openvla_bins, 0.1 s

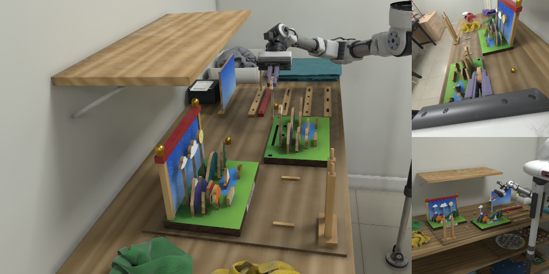R 218 -181 1279, -19 84 -51, -96 -5 28, 7. Base. Camera 635, -9 -89 -45

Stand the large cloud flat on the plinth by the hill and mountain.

133 136 114 128 128 128 1 128 128 128
